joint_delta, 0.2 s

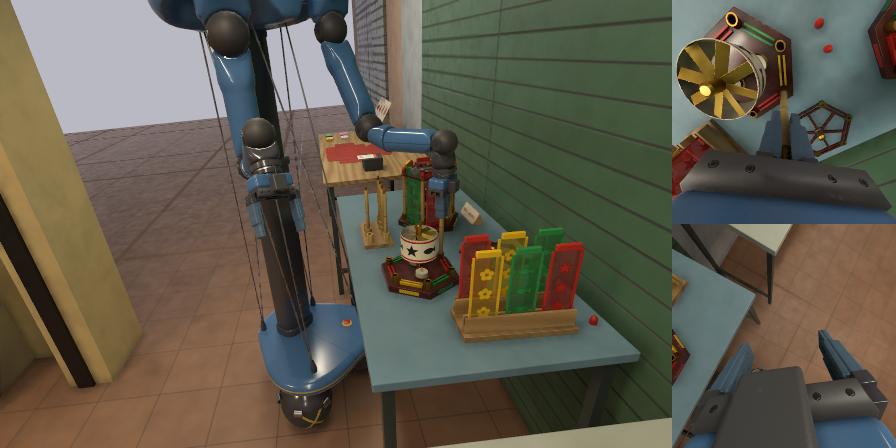R joints 31 -6 129 0 -92 -24, 424 -427 1097, 44 -27 -85, -18 -96 22, 94. L joints -12 22 73 0 -95 10, 557 110 952, 0 0 -100, 3 100 0, 13. Torso joints 845. Base. Camera 1017 -905 1447, -60 68 -42, 77 63 -9

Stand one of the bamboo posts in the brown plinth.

L500501489501510500487 B500500500
